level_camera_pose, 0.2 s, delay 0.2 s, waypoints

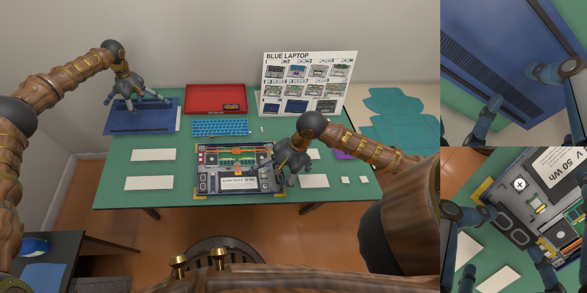R 240 747 348, -7 100 -4, -8 4 100, 72, tips 0 -46 178, 117 0 177, 0 46 178, -115 0 177. L -397 738 691, -1 100 0, 3 0 -100, 54, tips 0 37 179, 146 0 157, 0 -37 178, -146 0 157. Base. Head -10 58. Camera 816, 0 85 53, 100 0 0
R560687337493600496492504600072t500500500i500500500m500500500r500500500 L401684423499600500503500400054t500500500i500500500m500500500r500500500 B500500500 E500500

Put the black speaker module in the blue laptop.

R556691334491600495496505600058t500520492m500472489r499500499 L401684423499600500504500400054i500500501 B500501500
